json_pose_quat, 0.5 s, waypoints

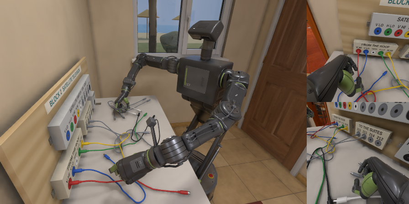R 428 -303 34, 3 50 -87, 100 -8 -1, 10, tips 17 30 106, 18 65 107, 7 44 74, -10 40 66, -22 39 60. L 714 130 116, -12 -63 -77, -98 19 0, 10, tips 17 -29 106, 17 -65 107, 6 -43 74, -10 -40 66, -21 -39 60. Base. Camera 914 481 574, -62 -64 -45, -73 68 3
{"right": {"position": [0.428, -0.303, 0.034], "rotation": [0.179, -0.712, -0.653, -0.186], "gripper": 0.010, "thumb": [0.017, 0.030, 0.106], "index": [0.018, 0.065, 0.107], "middle": [0.007, 0.044, 0.074], "ring": [-0.010, 0.040, 0.066], "little": [-0.022, 0.039, 0.060]}, "left": {"position": [0.714, 0.130, 0.116], "rotation": [0.264, 0.599, -0.724, 0.216], "gripper": 0.010, "thumb": [0.017, -0.029, 0.106], "index": [0.017, -0.065, 0.107], "middle": [0.006, -0.043, 0.074], "ring": [-0.010, -0.040, 0.066], "little": [-0.021, -0.039, 0.060]}, "base": [0.000, 0.000, 0.000]}

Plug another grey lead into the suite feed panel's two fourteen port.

{"right": {"position": [0.446, -0.305, 0.005], "rotation": [0.176, -0.714, -0.651, -0.189], "index": [0.017, 0.065, 0.107], "little": [-0.021, 0.039, 0.060]}, "left": {"position": [0.715, 0.130, 0.116], "rotation": [0.265, 0.599, -0.724, 0.217], "middle": [0.006, -0.043, 0.075], "little": [-0.021, -0.039, 0.059]}}
